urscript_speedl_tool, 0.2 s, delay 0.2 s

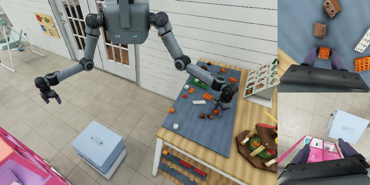R -724 840 769, 0 100 0, 100 0 -8, 94. L 549 808 623, 0 100 0, -22 0 98, 49. Base. Camera 1698, -2 70 72, 100 2 0

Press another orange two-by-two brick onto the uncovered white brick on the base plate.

speedl(in_tool([0.000, 0.000, 0.000, 0.00, 0.00, 0.00]), a=5) # right
rq_move(0) # right
speedl(in_tool([-0.001, -0.001, 0.001, 0.00, 0.00, 0.00]), a=5) # left
rq_move(232) # left
set_base([0.000, 0.000, 0.00])
